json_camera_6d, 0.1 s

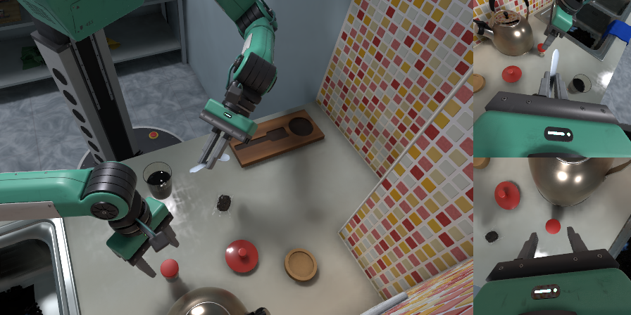R -151 198 649, 23 70 68, -53 67 -52, 62. L -63 8 688, -49 87 8, -83 -49 28, 10. Base. Camera 755, 7 -58 -81
{"right": {"position": [-0.151, 0.198, 0.649], "rotation": [0.816, 0.243, -0.525, -0.532, 0.670, -0.517], "gripper": 0.062}, "left": {"position": [-0.063, 0.008, 0.688], "rotation": [-0.280, -0.068, -0.957, -0.826, -0.490, 0.277], "gripper": 0.010}, "base": [0.000, 0.000, 0.000]}

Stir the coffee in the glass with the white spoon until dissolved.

{"right": {"position": [-0.151, 0.198, 0.649], "rotation": [0.816, 0.242, -0.525, -0.532, 0.669, -0.518], "gripper": 0.062}, "left": {"position": [-0.063, 0.008, 0.688], "rotation": [-0.280, -0.068, -0.957, -0.826, -0.490, 0.277], "gripper": 0.007}, "base": [0.000, 0.000, 0.000]}
